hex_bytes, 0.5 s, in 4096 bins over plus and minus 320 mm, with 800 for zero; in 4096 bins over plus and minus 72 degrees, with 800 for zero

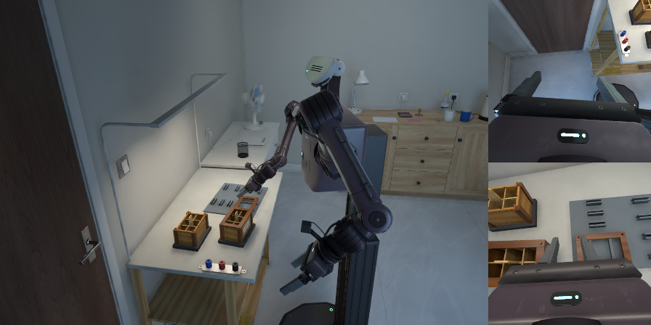R -55 903 1618, -69 70 21, 29 0 96, 42. L 98 678 746, -66 73 18, 35 8 93, 110. Base. Camera 1055, -2 41 91, 100 4 0

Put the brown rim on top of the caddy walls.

67E87B90B7FB8158049DE802800802800800800000800800800
